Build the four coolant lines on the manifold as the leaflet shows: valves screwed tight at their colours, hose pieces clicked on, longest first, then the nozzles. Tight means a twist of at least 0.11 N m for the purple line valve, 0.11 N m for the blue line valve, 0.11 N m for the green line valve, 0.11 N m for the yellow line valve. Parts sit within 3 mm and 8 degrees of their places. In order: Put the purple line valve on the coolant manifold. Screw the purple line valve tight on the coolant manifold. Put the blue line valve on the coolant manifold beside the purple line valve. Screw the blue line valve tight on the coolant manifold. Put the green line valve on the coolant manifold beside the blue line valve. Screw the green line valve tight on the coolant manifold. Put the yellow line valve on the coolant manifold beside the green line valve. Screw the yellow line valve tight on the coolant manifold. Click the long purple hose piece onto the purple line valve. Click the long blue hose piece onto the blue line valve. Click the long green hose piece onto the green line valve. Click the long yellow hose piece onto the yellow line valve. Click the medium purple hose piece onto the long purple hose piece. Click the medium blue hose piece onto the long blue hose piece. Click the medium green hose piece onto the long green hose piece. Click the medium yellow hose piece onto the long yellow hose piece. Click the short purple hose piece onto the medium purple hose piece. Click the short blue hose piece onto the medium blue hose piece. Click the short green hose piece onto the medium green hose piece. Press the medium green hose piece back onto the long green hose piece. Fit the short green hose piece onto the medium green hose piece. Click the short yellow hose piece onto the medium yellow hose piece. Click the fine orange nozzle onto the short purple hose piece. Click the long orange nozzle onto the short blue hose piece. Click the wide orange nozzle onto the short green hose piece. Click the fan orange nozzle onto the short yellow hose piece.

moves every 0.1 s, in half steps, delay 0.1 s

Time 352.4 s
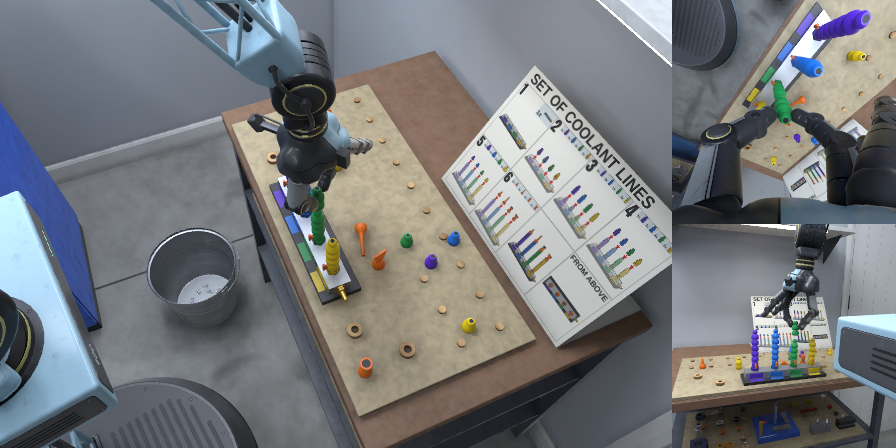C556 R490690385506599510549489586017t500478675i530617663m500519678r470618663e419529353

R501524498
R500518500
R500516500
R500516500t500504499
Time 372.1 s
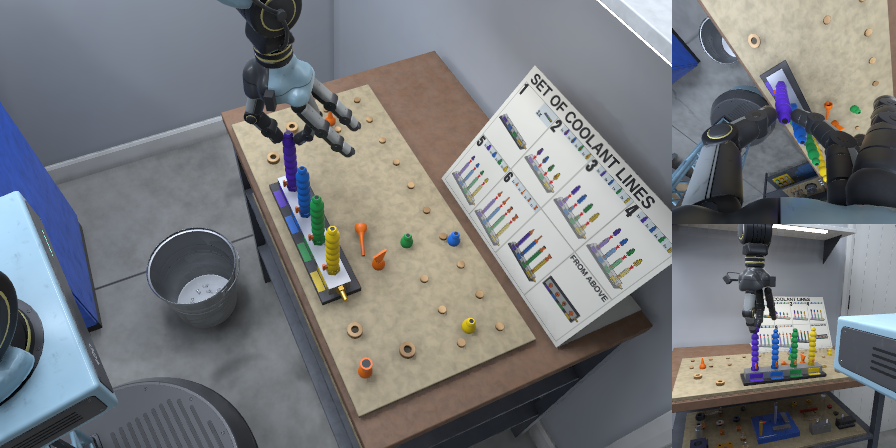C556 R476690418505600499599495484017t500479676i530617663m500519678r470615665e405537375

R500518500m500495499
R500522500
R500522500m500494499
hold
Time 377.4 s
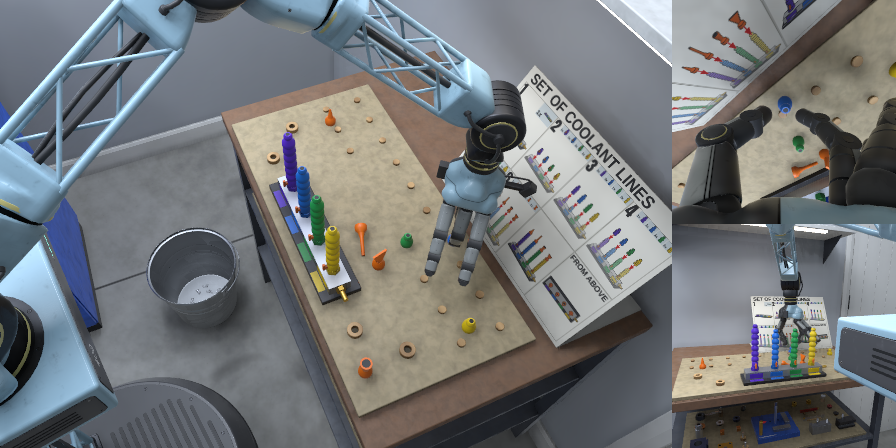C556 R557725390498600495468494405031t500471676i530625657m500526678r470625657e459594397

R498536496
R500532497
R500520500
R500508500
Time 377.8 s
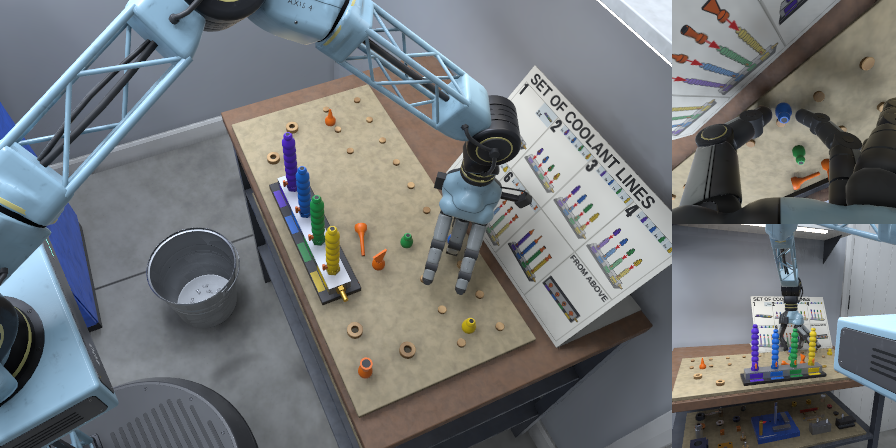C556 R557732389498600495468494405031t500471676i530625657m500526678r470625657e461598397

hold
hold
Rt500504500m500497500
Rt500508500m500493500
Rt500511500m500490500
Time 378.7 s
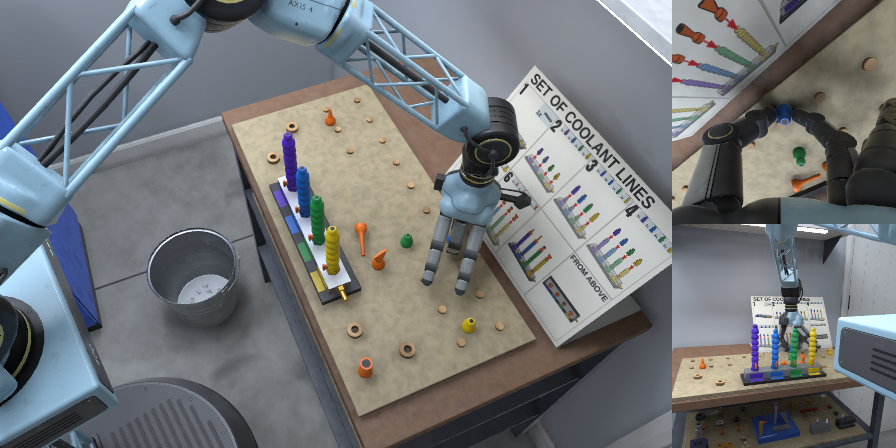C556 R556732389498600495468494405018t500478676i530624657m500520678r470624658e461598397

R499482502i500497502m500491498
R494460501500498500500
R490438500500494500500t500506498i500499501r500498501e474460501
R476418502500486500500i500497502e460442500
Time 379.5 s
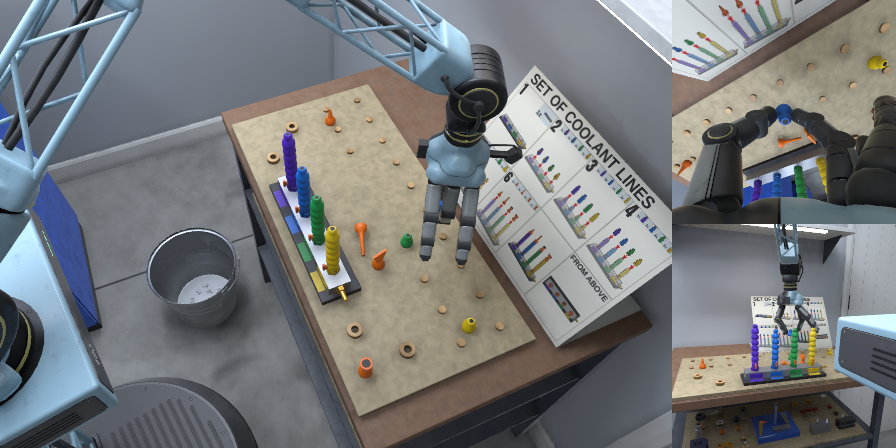C556 R545706392500600495491495401017t500479676i530617663m500519678r470617663e448578395

R397424516499442502500
R391432517499438502500
R387440516497434500500
R383446518497432500500e411420452
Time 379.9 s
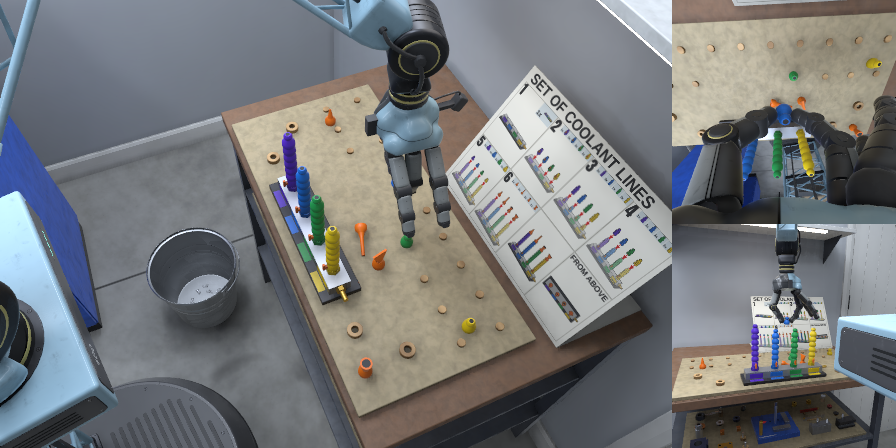C556 R522690395503600496535495407017t500479676i530617663m500519678r470617662e429556388

R381452519499432502500
R388462517499436502500
R398470514499442502500
R411480514499450502500
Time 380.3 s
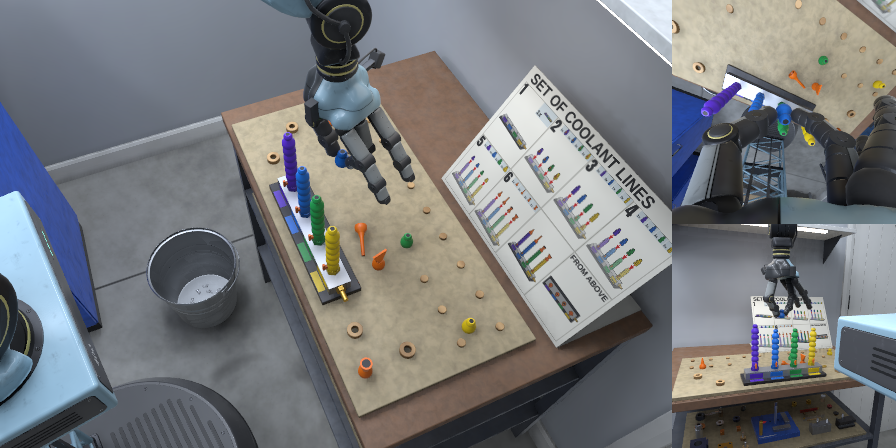C556 R498680399505600497576494435017t500479676i530617663m500519678r470617662e411538375

R427488511499458502500
R450498508499470502500
R469504505499482502500
R482506504499490502500
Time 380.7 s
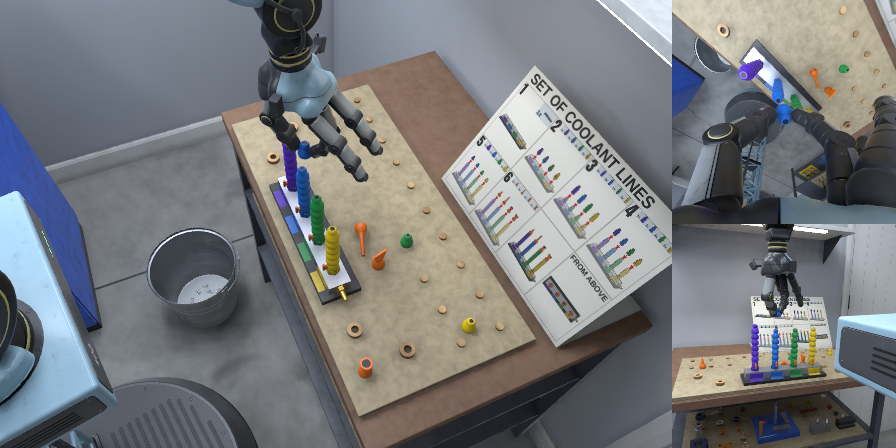C556 R484678402506600498591494459017t500479676i530617663m500519678r470617662e403531366

hold
hold
hold
R503508500498500499500
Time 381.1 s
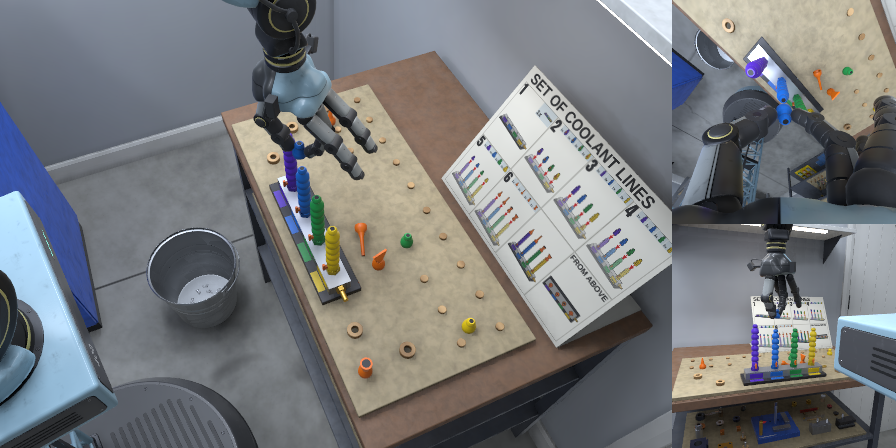C556 R482679402506600498592494461017t500479676i530617663m500519678r470617662e402531365

R503518500497500498500
R502530501497500498500
R502538501498500496500
R500536500498500496500
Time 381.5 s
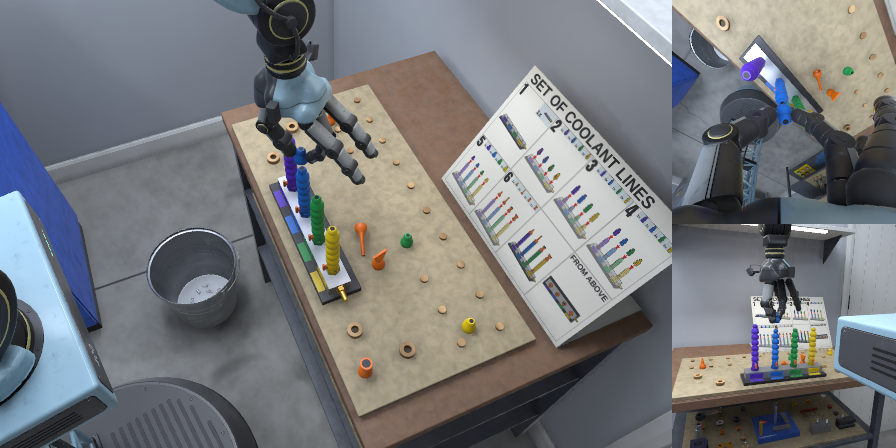C556 R483684402507600496592492462017t500479676i530617663m500519678r470617662e403533369

R498530499
R500524500
R503518500
R501516498
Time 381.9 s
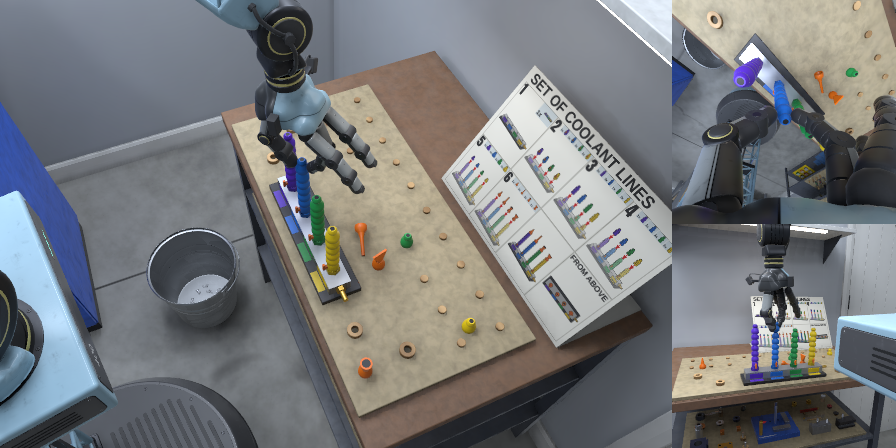C556 R483690402508600495592490462017t500479676i530617663m500519678r470617662e404536373

R501516498r500500501
R501520498
R500522500
R500522500
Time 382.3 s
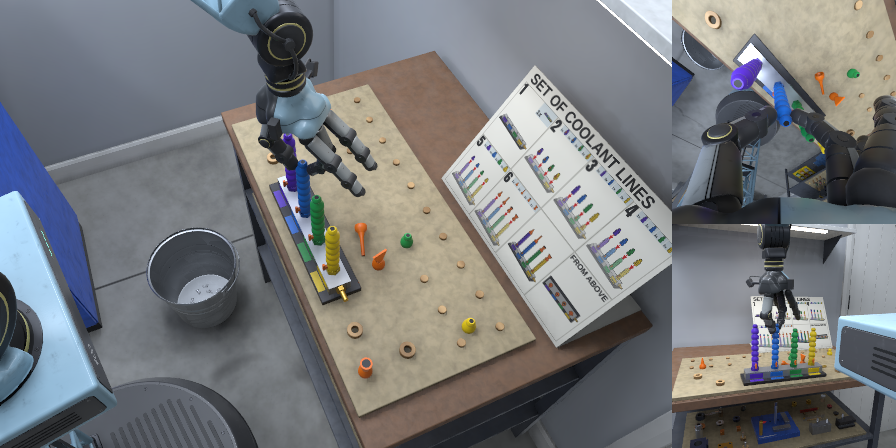C556 R483692402509600495592490462016t500479675i530617663m500519677r470618663e405537375

R501518498t500507498i500499501m500491498r500500499
R501512498t500508498i500498502m500489497r500500499
R500504497m500488497r500498501
R500496497t500509498i500497502m500487497r500497502
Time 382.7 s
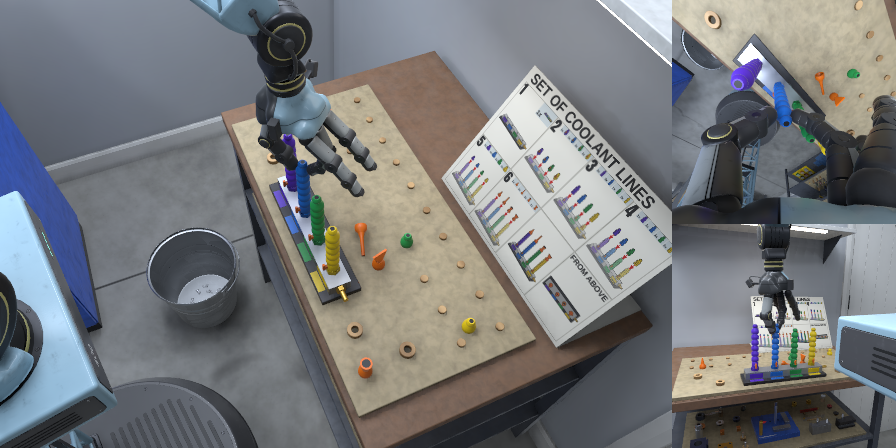C556 R483692402509600495592490462016t500479675i530616664m500519677r470617663e405537375

R501490498
R501492498
Rt500506498m500494498r500499501
Ri500501500
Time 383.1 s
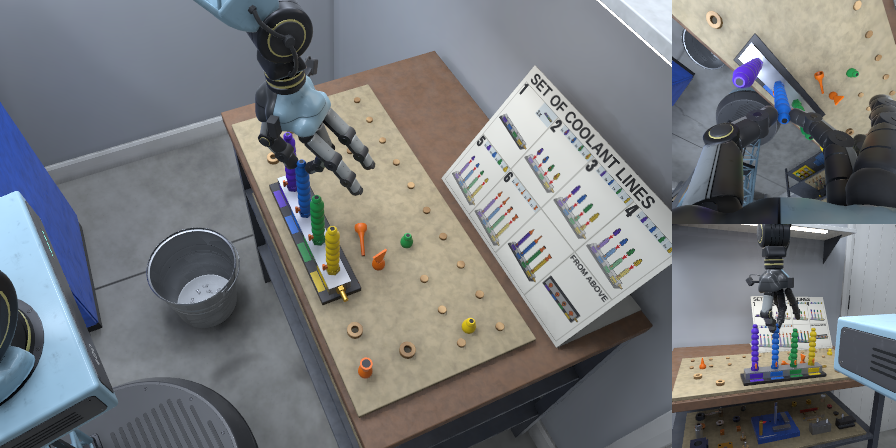C556 R483690402508600495592490462013t500480676i530613666m500516678r470614665e405536373

Rt500506498m500493497
Rt500505498m500494498
Rt500502499i500499500m500498499
R501500498t500499500m500501500
hold
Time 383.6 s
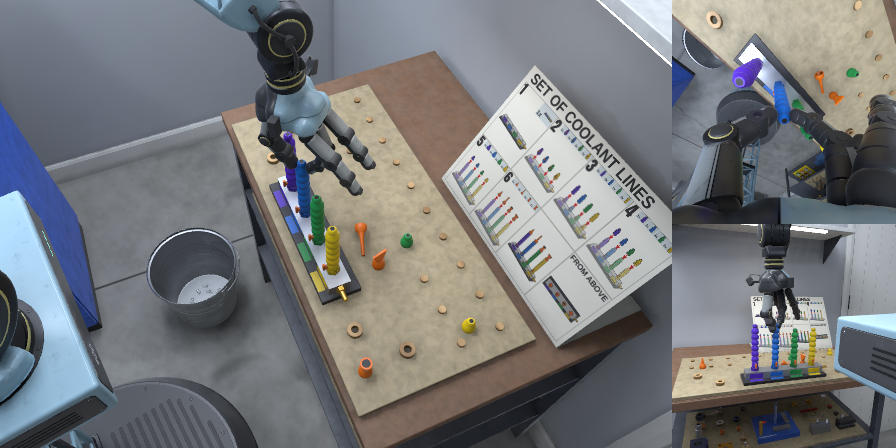C556 R483690402508600495592490462014t500479676i530614666m500517678r470614666e405536373

R500498500t500499500m500501500
R500488500t500499500m500501500
R504476498t500497500m500503500
R516460495500496500500t500494500i500503498m500507500r500504497e493488482
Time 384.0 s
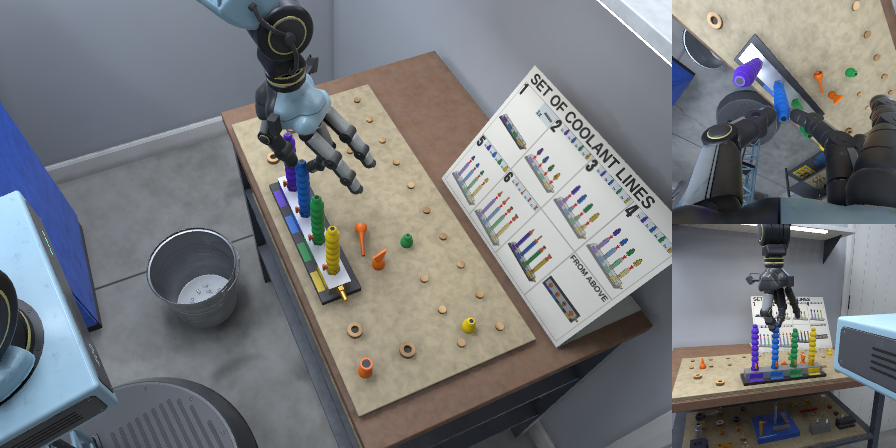C556 R483688402509600495592490462017t500478676i530614665m500518678r470614666e404535373

R537452490502492501500t500494500i500507495m500507500r500507495e504488478
R567464483500484503500i500508494r500508493
R597484477500478503500i500507495m500503500r500507495
R605512475500478503500i500504496e572526513
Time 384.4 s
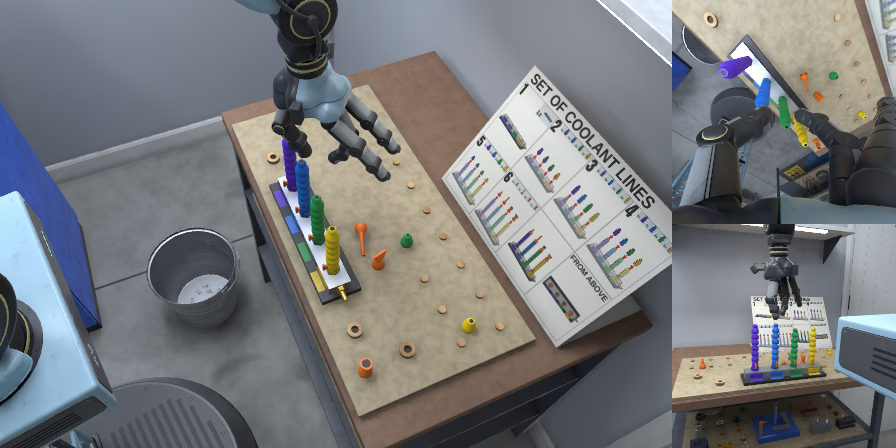C556 R494680399508600496595491470030t500472676i530621660m500525678r470620660e407533369

R601530475502478501500i500503498r500503498e579534521
R595550476503478500500e587540520
R595566476503480500500e595548516
R585584478503482500500
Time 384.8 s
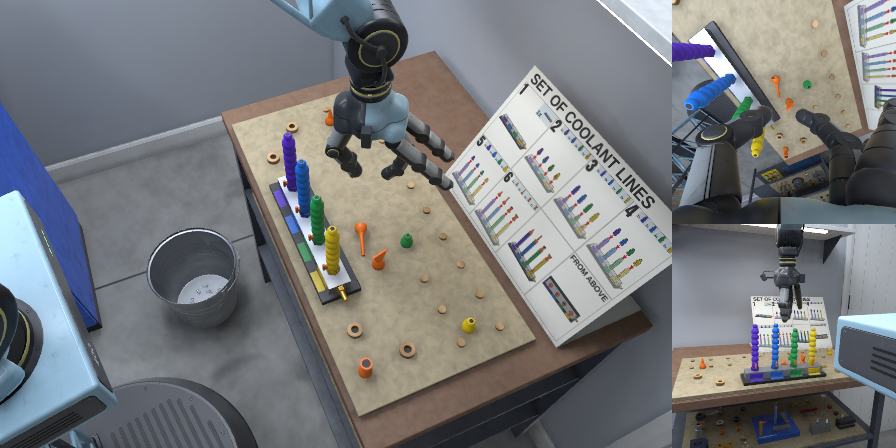C556 R516688394506600498599493486031t500471676i530625657m500526678r470625657e424541372

R572594483503484500500
R553596485501488498500
R538594488501492498500
R524582495
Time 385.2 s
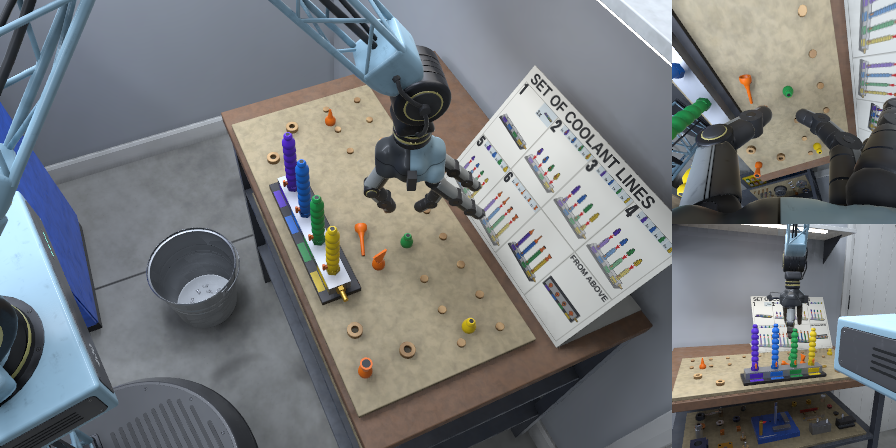C556 R530708390505600499600495498031t500471676i530625657m500527678r470625657e445554376

R512570497501498498500
R504552501
R502538501
R499522502
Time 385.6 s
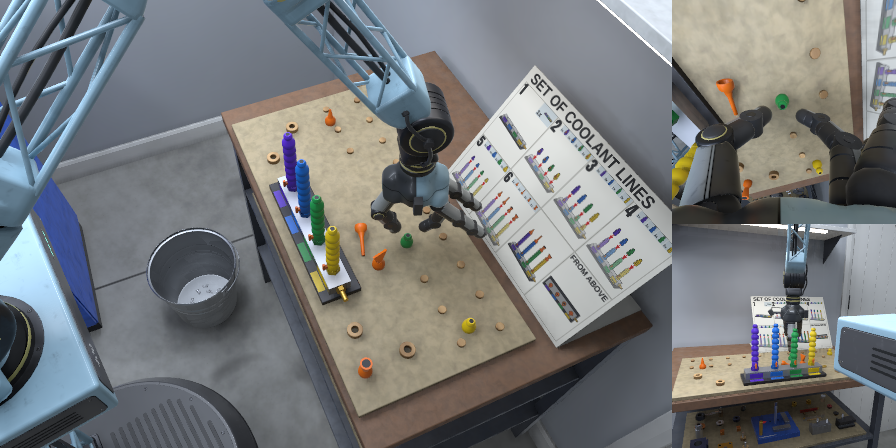C556 R533722390505600499600495499031t500471676i530625657m500527678r470625657e455563378

R498508499501500498500
hold
hold
R501508498
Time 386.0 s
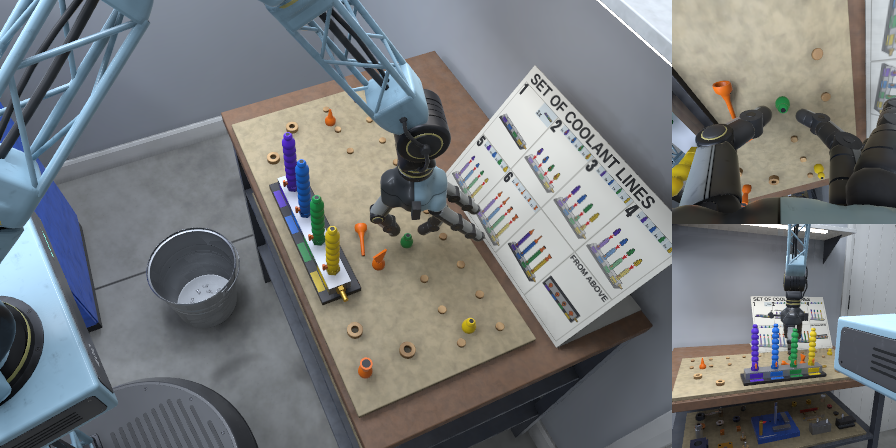C556 R533724389506600500600494499031t500471676i530625657m500527678r470625657e456565378

R500516497
R500526497
R501534498
R500532500
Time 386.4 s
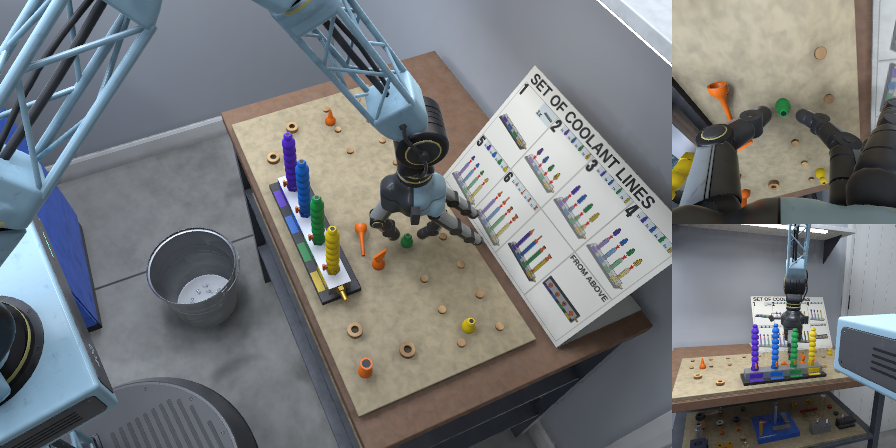C556 R533728389506600500600494499031t500471676i530625657m500527678r470625657e458567378

R500520500
R498508499
hold
hold
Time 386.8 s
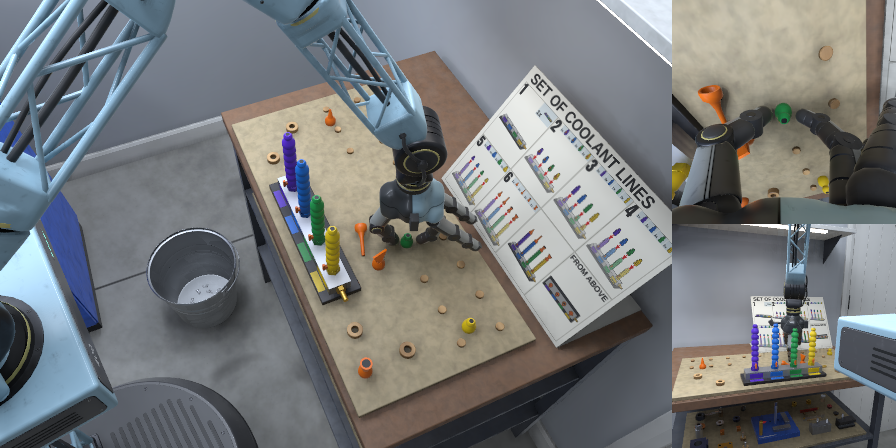C556 R533732389506600500600494499031t500472676i530625657m500527678r470625657e460570379

hold
Rt500503500m500497500
Rt500507500m500494500
Rt500510500m500491500
Rt500511500m500489500
Rt500506498i500498502m500492497r500499501
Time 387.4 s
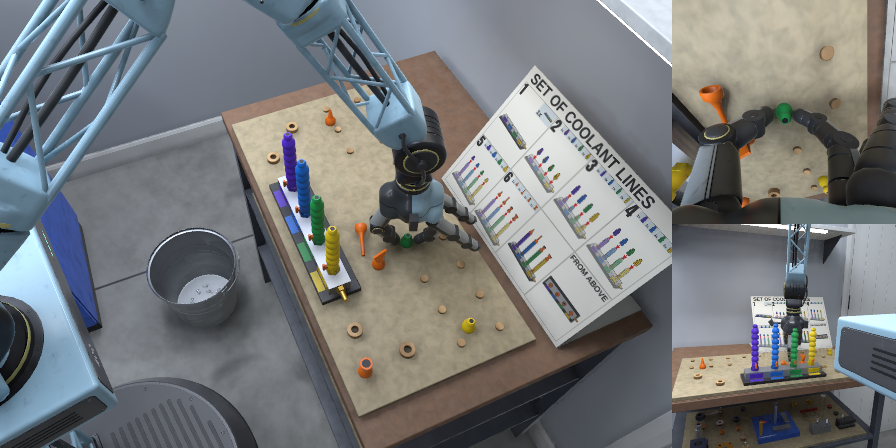C556 R532732389506600500600494499021t500476676i530625657m500521678r470625657e460570379

Rt500503498i500496503m500494497r500498502
R502496501r500497502
R502484501i500497502r500497502
R498466499t500506498i500497503m500493498r500498501
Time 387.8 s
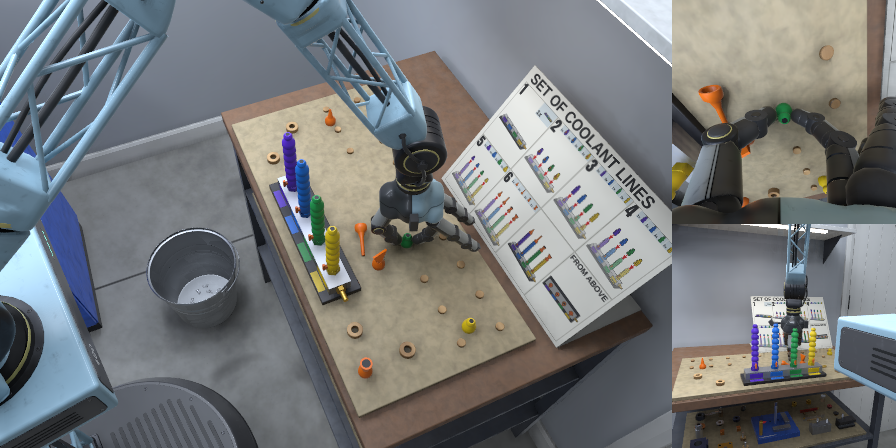C556 R533732389506600500600494499018t500478676i530621660m500519678r470622659e460569379

R496446499r500497503e471468496
R488426499e459454492
R478410499t500505499i500501499e446440485
R464400496r500501499e434432479
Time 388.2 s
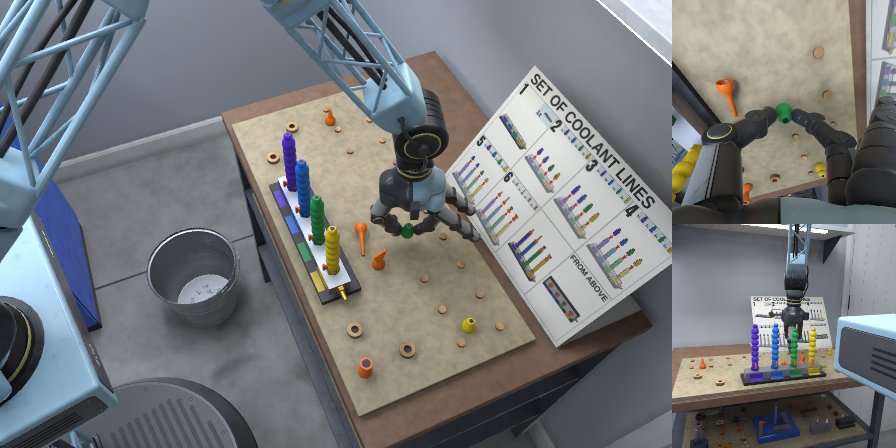C556 R531721389506600500600494499017t500479676i530619662m500520678r470620662e454562377

R451398496e425428474
R436402495e420428471
R428410494e416430466
R419418492499498502500e414436462
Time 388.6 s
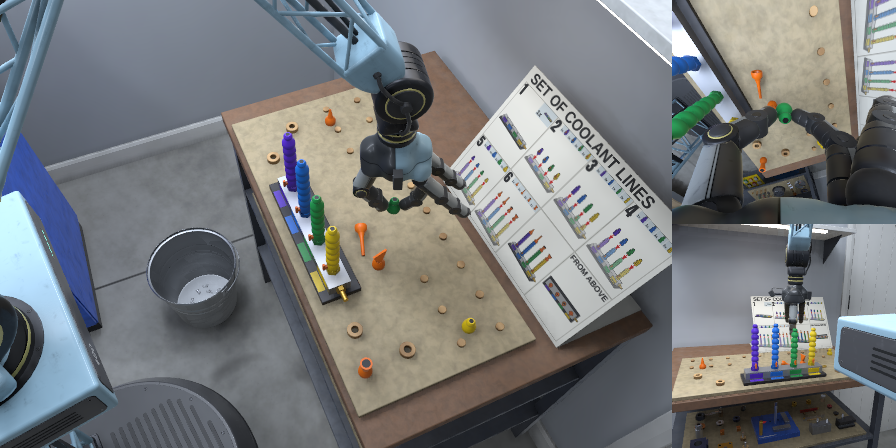C556 R521699388507600501600493499017t500479676i530618663m500520678r470618663e438546371

R414428492e416442458
R416440493e424450459
R423452493e435460460
R432466495e447468464
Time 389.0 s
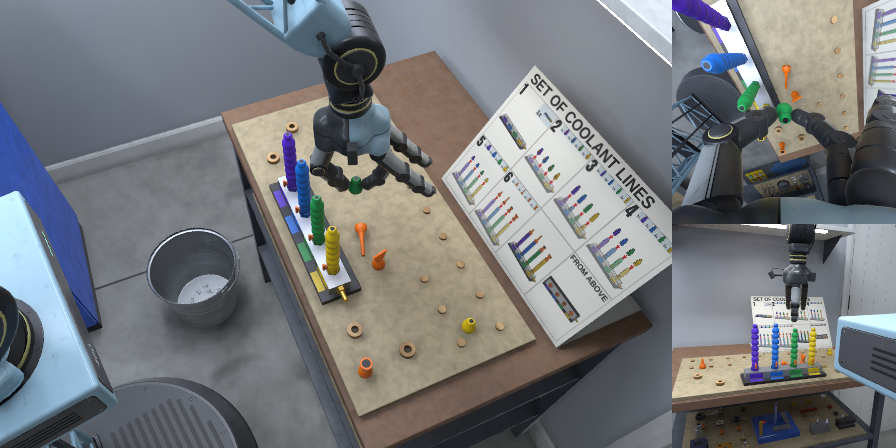C556 R504683387507600501600493500017t500479676i530618663m500520678r470618663e420533361

R442480494e460478473
R458494496
R474504498
R487506501
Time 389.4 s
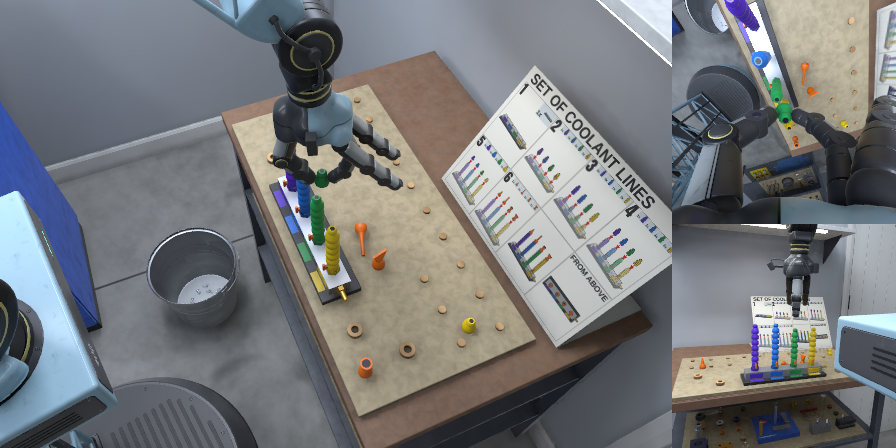C556 R491678386507600501600493500017t500479676i530618663m500520678r470618663e410527354

hold
R498500499499500502500
hold
hold
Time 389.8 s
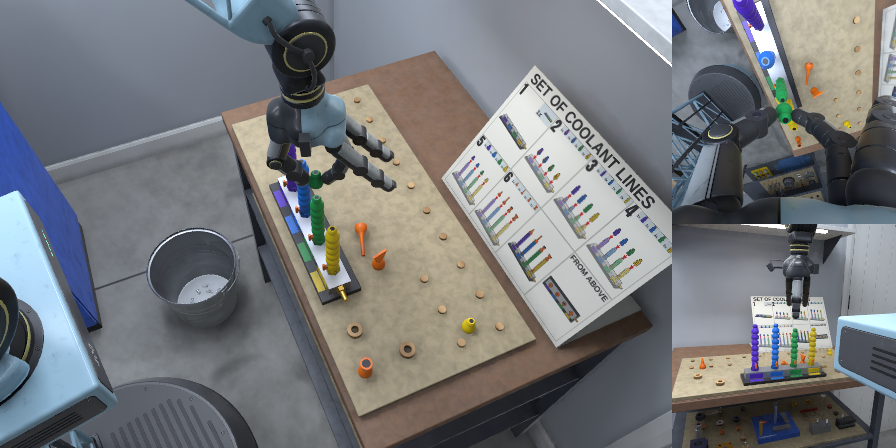C556 R489679386506600500600494500017t500479676i530618663m500520678r470618663e410527355

R500508500
R500518500
R501530498501500498500
R501538498
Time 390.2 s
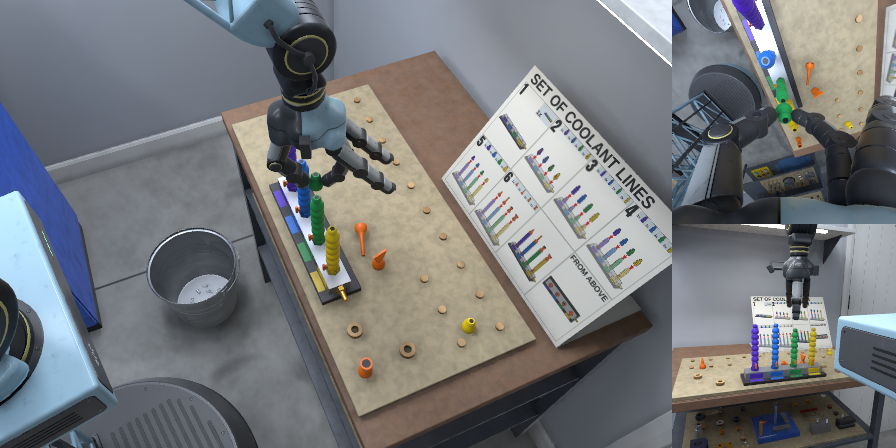C556 R489681386506600500600494500017t500479676i530618663m500520678r470618663e410528356

R500536500
R500530500
R500522500
R498518499
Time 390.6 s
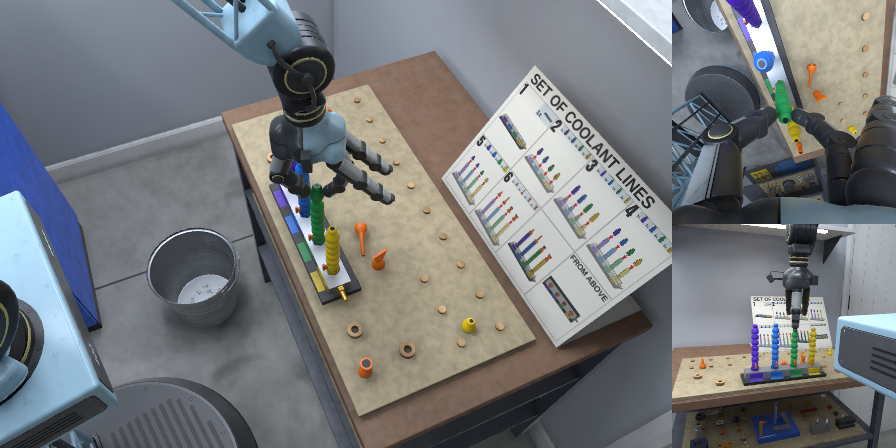C556 R489688386507600500600493500017t500479676i530618663m500520678r470618663e414530360

R500518500
R501516498
R500516500
R500520500
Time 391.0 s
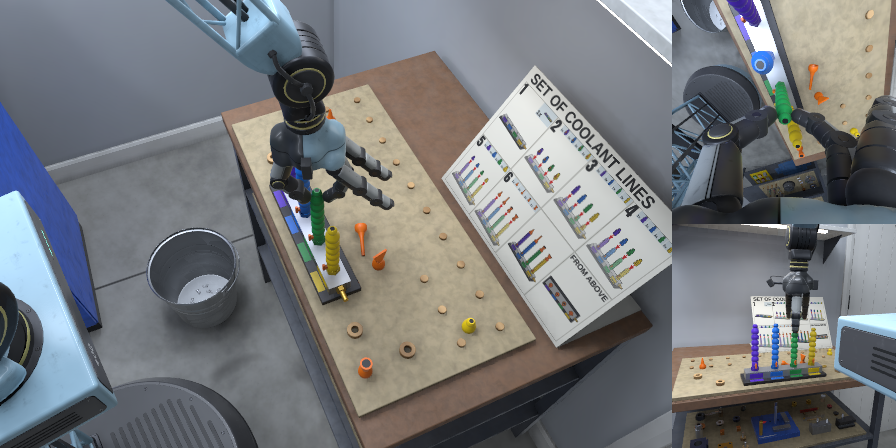C556 R489691386507600500600493500017t500479676i530618663m500520677r470618663e416531361

R500520500t500506498i500502498m500490497r500502498
hold
R500502500t500508497i500502499m500487496r500502499
R500488500
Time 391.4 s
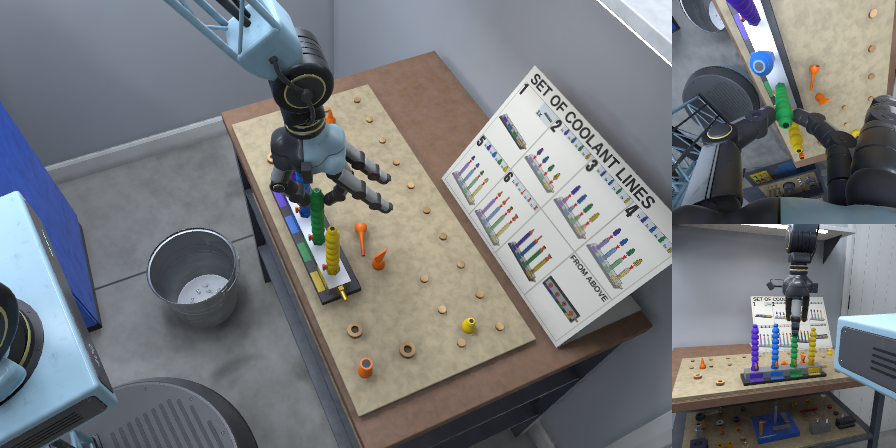C556 R489694386507600500600493500018t500479676i530616664m500520677r470616664e417532362

R501484498t500509497i500502498m500485495r500502498
R501482498t500510496i500499501m500484494r500499501
R498488499t500511496i500496503m500483494r500496503
Rt500512496m500481493
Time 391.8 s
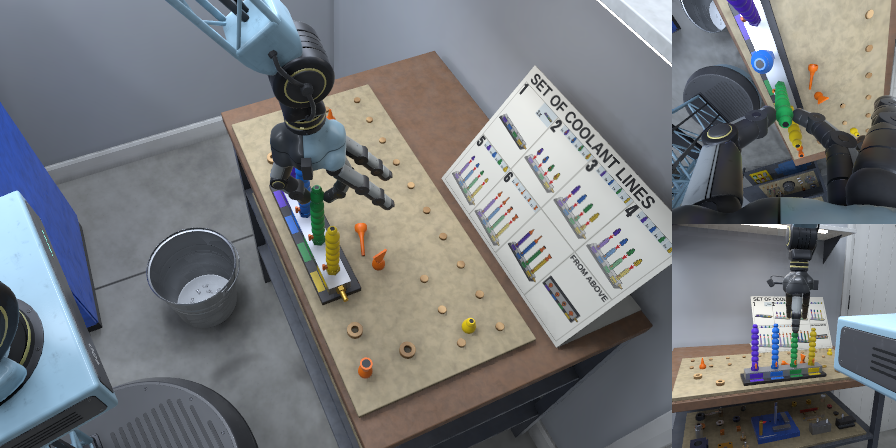C556 R489691385507600500600493500018t500478676i530618663m500520678r470618663e416531361

Ri500499501m500480493r500499501
Rt500513495i500498501m500479492r500498501
R500496500
R500486500t500515495i500499501m500477491r500499501
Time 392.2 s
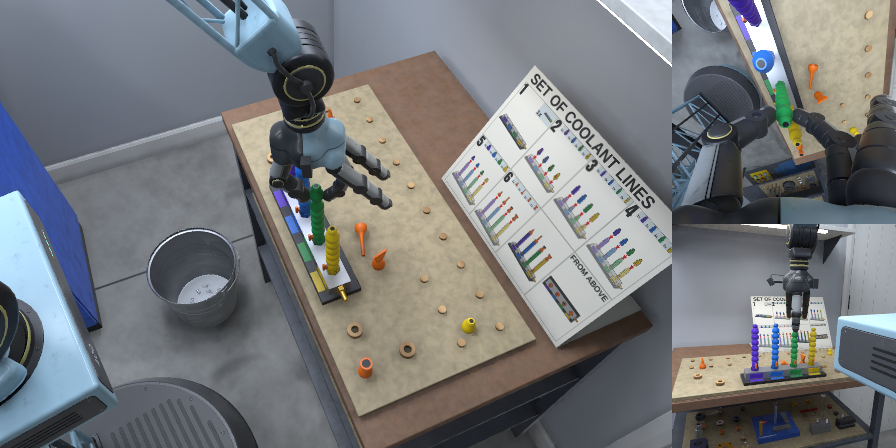C556 R489690385507600500600493500018t500478676i530613666m500520678r470614666e415531360

R500474500t500515494i500496502m500476490r500496502
R500462500t500516494i500497502m500475490r500497502
R500456500t500517494i500499501m500474489r500498501
R500462500t500518493i500497502m500473488r500496502
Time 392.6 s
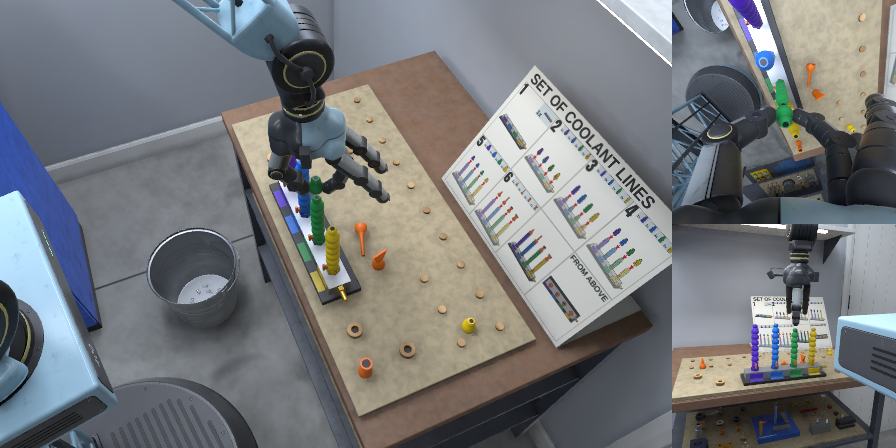C556 R489683386507600501600493500017t500479676i530610668m500520678r470610668e413529357

R500476500i500498501m500472487
R502488501t500519492i500500499m500471486r500496503
Ri500499500m500470486r500497502
Rt500520491i500496502m500469485
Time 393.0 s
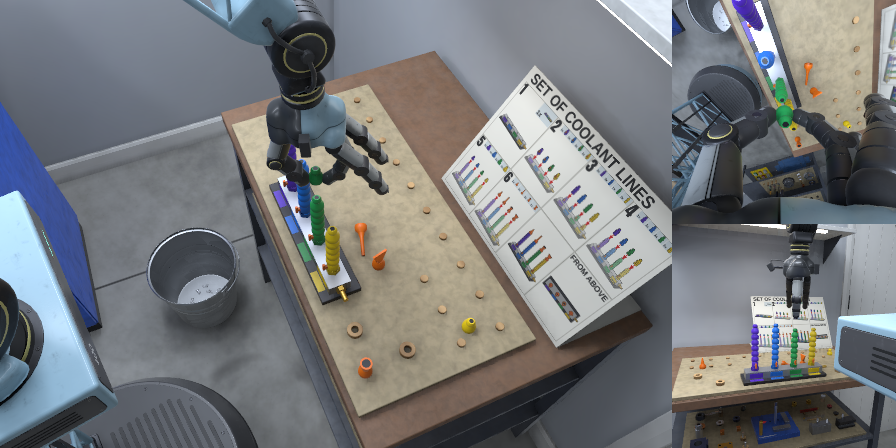C556 R489679386507600500600493500017t500479676i530609669m500520678r470606671e410527354

Rt500521491i500494504m500468485
R500502497i500495503m500467484r500498501
R500510497t500522490i500496502m500466483r500498501
R500520500t500523490i500497501m500465482r500497501
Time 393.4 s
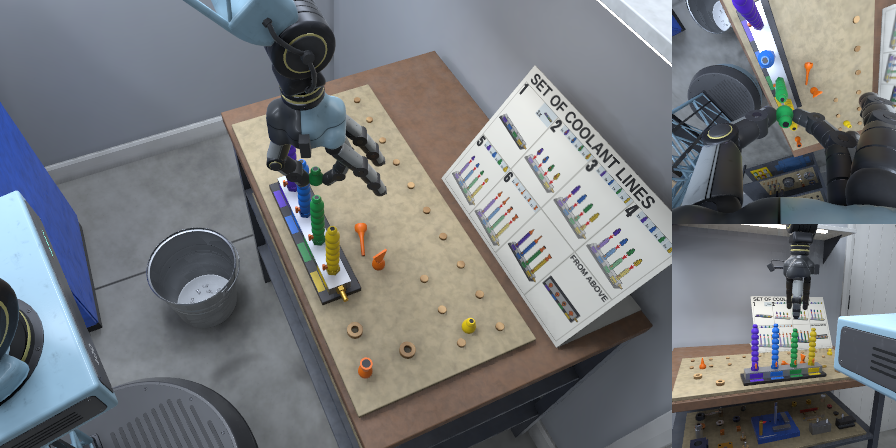C556 R489679385507600500600493500017t500479675i530603672m500520678r470603672e410527354

R500536500
R501548498t500524489i500498501m500463480r500498501
R501546498e520520530
R500538500t500525488i500498502m500461479r500498501
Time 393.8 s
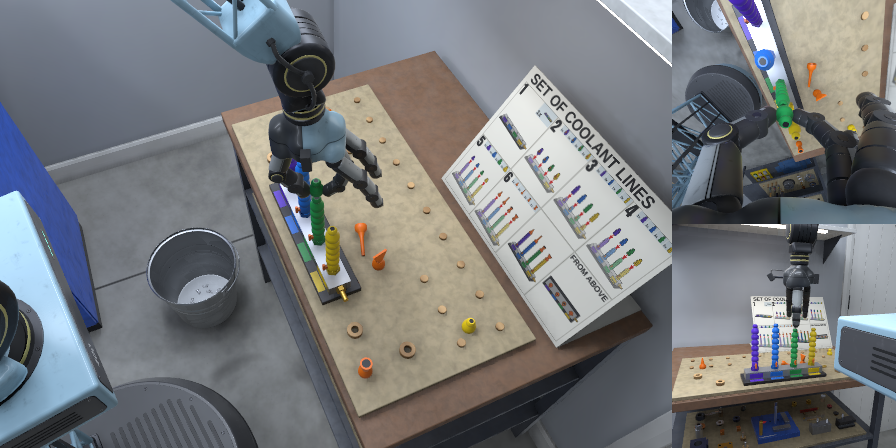C556 R489688385506600500600494500017t500479675i530600673m500519677r470600673e414529358

R498526499
R501518498t500527488i500497501m500459478r500497501
R501516498t500527487i500498501m500458476r500497501
R500518500i500498501r500497501
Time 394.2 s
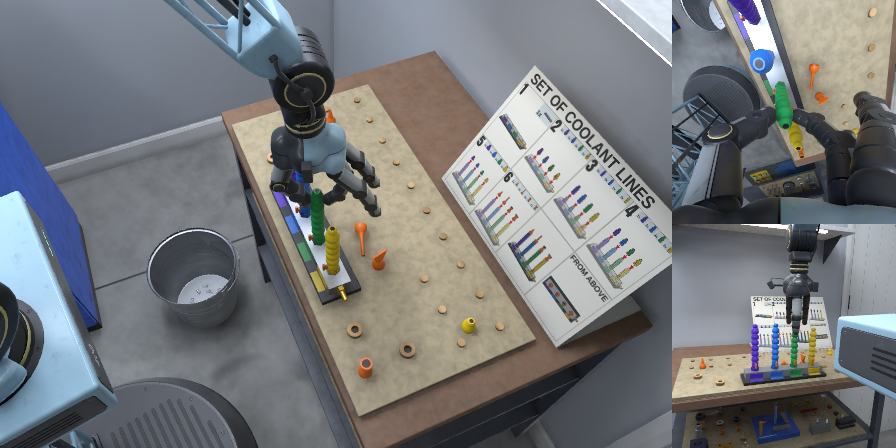C556 R489693385506600500600494500016t500479675i530597675m500519677r470597675e417532362

R500518500
R501524498i500497501r500499501
R500524500500500500500
Rm500459478r500499501
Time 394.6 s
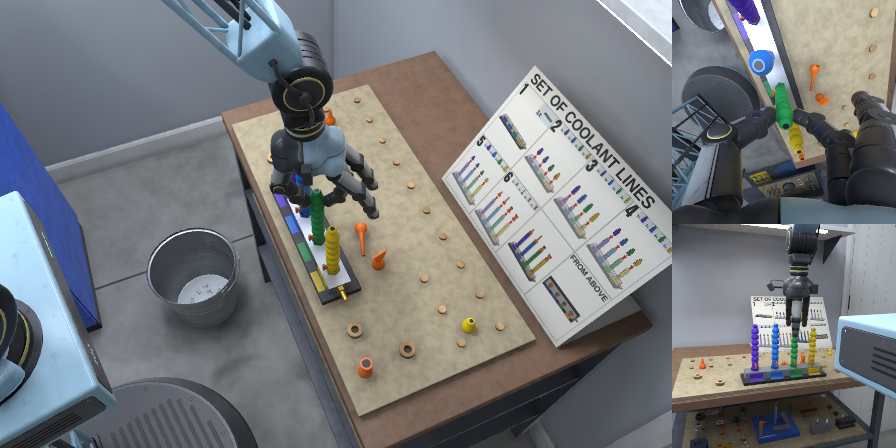C556 R489694385507600501600493500016t500479675i530595676m500519676r470595676e418533363

R501510498
R501488498
R501480498
R503474500
